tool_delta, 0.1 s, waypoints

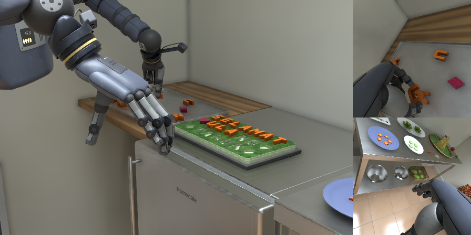R -77 259 713, 0 100 0, 98 0 -21, 96, tips 15 -12 123, 21 106 124, 4 106 125, -13 107 122, -28 104 102. L -68 437 1687, 0 100 0, -3 0 -100, 18, tips 15 -25 124, 15 -71 126, 6 -43 67, -10 -40 60, -21 -40 54. Base. Camera 510, 0 30 95, 100 2 0

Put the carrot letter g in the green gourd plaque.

R500500500 L544561489499499517486t501490498i501509498m500500497r500499497l500500499 B500500500
